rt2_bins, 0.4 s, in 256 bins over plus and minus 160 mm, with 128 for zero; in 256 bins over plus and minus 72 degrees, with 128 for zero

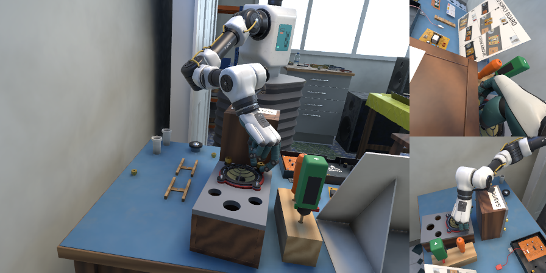R 467 -522 135, -7 -2 -100, 98 20 -8, 14, tips 12 34 123, 25 64 125, 6 63 125, -10 43 56, -22 41 51. Base. Camera 893 -1044 456, -73 58 -36, 60 80 7

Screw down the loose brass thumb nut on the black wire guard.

0 129 127 128 128 129 192 217 128 128 128 128 127 128 128 128 128 128 128 128 128 128 128 128 128 128
